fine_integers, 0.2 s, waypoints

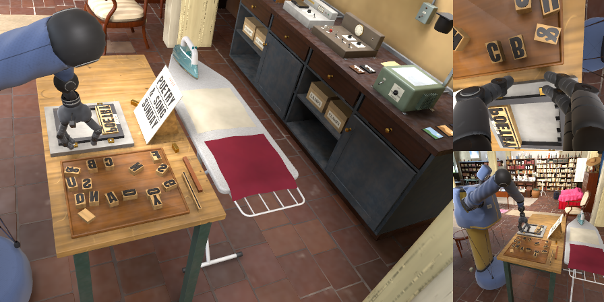R 571 -34 946, 12 -2 -99, -97 22 -12, 57, tips 0 -41 177, 15 39 178, -15 39 178. Base. Camera 506 -1172 1917, 40 65 -64, 91 -38 18
57089,-3368,94612,-19028,23917,-1397,5746,0,-4069,17659,1517,3926,17820,-1517,3928,17801,0,0,0

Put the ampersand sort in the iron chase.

54167,-8550,94178,-18581,24988,-590,5790,0,-4050,17661,1517,3958,17822,-1517,3879,17798,1,-5,-1
